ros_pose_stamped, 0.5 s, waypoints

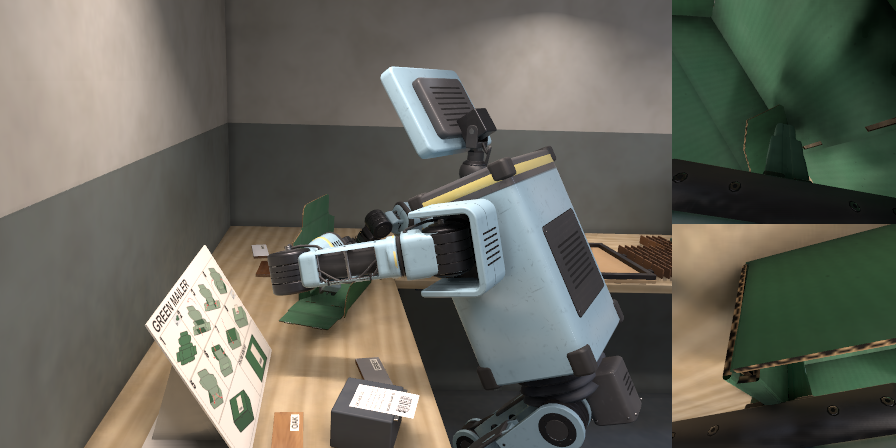R 600 -159 23, 50 14 -85, -29 96 -2, 9. L 565 44 31, 65 -19 -73, -54 56 -63, 0. Base. Camera -367 1242 631, 56 -79 -25, -81 -59 3
right_pose: {position: {x: 0.6004, y: -0.1587, z: 0.0226}, orientation: {x: -0.142, y: 0.952, z: 0.032, w: 0.269}}
right_gripper: {position: 0.0090}
left_pose: {position: {x: 0.5647, y: 0.0443, z: 0.0309}, orientation: {x: -0.400, y: 0.840, z: -0.242, w: 0.275}}
left_gripper: {position: 0.0000}
base: {forward: 0.0000, left: 0.0000, turn_left: 0.000}

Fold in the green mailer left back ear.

right_pose: {position: {x: 0.6014, y: -0.1594, z: 0.0156}, orientation: {x: -0.140, y: 0.951, z: 0.022, w: 0.273}}
right_gripper: {position: 0.0000}
left_pose: {position: {x: 0.5684, y: 0.0372, z: 0.0503}, orientation: {x: -0.381, y: 0.869, z: -0.166, w: 0.268}}
